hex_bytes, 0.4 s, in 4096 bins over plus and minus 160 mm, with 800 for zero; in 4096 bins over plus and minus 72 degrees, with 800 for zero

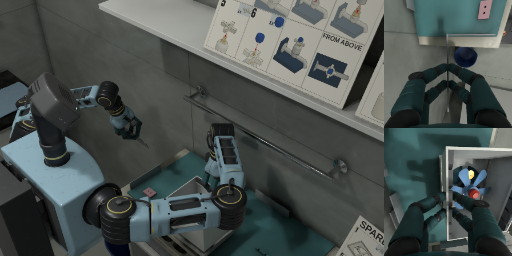R 25 1133 1159, -11 99 -10, -70 -14 -70, 2, tips 18 -8 129, 19 10 131, -19 10 131, -19 -8 130. L -272 1084 1420, 24 94 22, -69 33 -64, 0, tips 19 6 131, 19 -7 130, -19 -7 130, -19 7 130. Camera 1264, -3 60 80, 100 5 0

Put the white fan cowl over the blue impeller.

7FD7F1874800800800FFF7FE7FF80D8008007F38008007F38007FF80D800800800800800800FFF8008008008008008008007F380D800800800
